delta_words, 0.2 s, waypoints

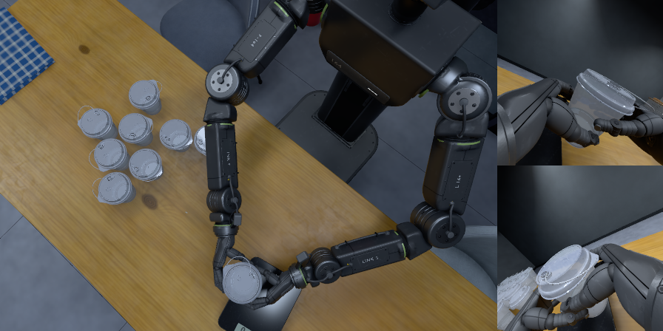R -26 876 -73, 65 26 -72, -74 0 -67, 71, tips 12 -1 105, 17 84 105, 3 82 106, -11 79 103, -23 79 90. L -12 899 -83, -92 29 25, 30 14 94, 65, tips 12 -2 105, 18 -81 105, 3 -79 105, -10 -77 102, -24 -78 91. Camera 1038, -1 97 24, 100 1 0

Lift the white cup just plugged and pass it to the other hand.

R right 0 tipaway 0 close 15t501510501i500493501m500499500r500498500l500501500 L right 0 close 15t501489500i500508501m500502500r500503500l501502501
